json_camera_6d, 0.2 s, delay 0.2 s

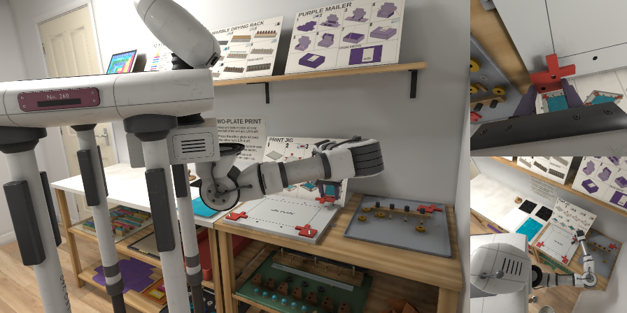R 389 161 1202, 26 83 49, -83 -6 55, 49. Base. Camera 1326, -7 -97 -23
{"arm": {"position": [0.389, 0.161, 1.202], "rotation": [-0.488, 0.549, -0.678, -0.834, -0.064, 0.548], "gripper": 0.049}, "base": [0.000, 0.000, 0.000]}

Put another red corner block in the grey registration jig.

{"arm": {"position": [0.392, 0.164, 1.203], "rotation": [-0.495, 0.549, -0.674, -0.829, -0.066, 0.555], "gripper": 0.039}, "base": [0.000, 0.000, 0.000]}
